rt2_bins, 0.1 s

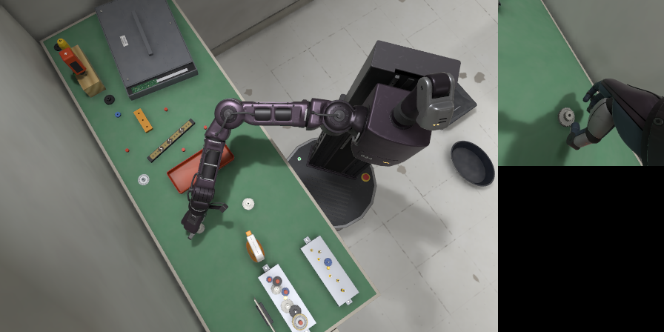R 465 -502 901, -1 1 -100, 97 -22 -1, 28, tips 13 11 90, 13 67 92, 5 36 62, -8 34 55, -18 33 50. Base. Camera 532 -290 2234, -24 -7 -97, -28 96 0

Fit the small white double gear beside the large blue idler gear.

0 128 128 125 128 128 128 167 128 128 128 128 128 128 128 128 128 128 128 128 128 128 128 128 128 128
